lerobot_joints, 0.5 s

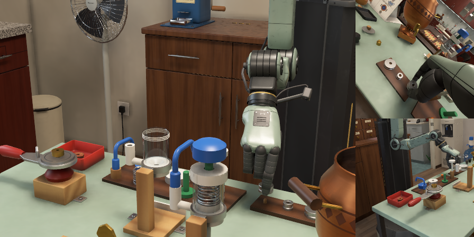R joints -30 -11 120 3 -71 -5, 423 233 58, 0 0 -100, 82 57 0, 13, tips 19 33 149, 21 78 150, 8 53 76, -14 51 68. Torso joints 650. Camera 1268 853 563, -65 -69 -33, -73 69 0
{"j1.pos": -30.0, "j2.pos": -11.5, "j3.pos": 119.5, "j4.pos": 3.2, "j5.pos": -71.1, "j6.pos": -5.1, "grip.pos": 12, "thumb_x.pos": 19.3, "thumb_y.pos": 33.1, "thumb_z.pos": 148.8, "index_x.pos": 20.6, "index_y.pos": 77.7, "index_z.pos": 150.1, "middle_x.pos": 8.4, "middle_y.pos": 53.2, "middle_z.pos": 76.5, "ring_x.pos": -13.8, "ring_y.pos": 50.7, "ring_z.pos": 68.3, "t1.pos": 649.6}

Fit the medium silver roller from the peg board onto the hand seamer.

{"j1.pos": -27.5, "j2.pos": -6.0, "j3.pos": 134.0, "j4.pos": 3.5, "j5.pos": -89.2, "j6.pos": -4.3, "grip.pos": 0, "thumb_x.pos": 20.6, "thumb_y.pos": 46.2, "thumb_z.pos": 145.7, "index_x.pos": 22.6, "index_y.pos": 64.3, "index_z.pos": 146.3, "middle_x.pos": 8.4, "middle_y.pos": 53.6, "middle_z.pos": 76.0, "ring_x.pos": -13.8, "ring_y.pos": 50.8, "ring_z.pos": 67.6, "t1.pos": 649.6}
